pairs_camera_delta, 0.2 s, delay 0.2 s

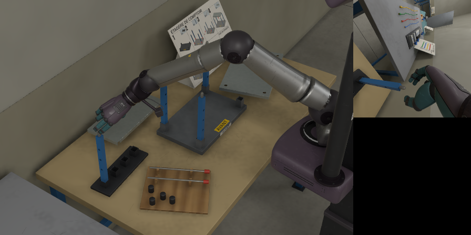R -250 27 1939, -53 38 76, -55 53 -64, 37, tips 15 21 124, 23 73 125, 6 73 125, -9 40 66, -21 39 60. Base. Camera 1564, 0 -77 -63

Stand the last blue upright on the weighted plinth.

position x=-13 y=+0 z=+3 rotation rx=+0.0 ry=-2.2 rz=-2.0 grip=-1 thumb thumb_x=+0 thumb_y=+0 thumb_z=+0 index index_x=+0 index_y=+0 index_z=+0 middle middle_x=+0 middle_y=+0 middle_z=+0 ring ring_x=+0 ring_y=+0 ring_z=+0 little little_x=+0 little_y=+0 little_z=+0 | base forward=+0 left=+0 turn_left=+0.0
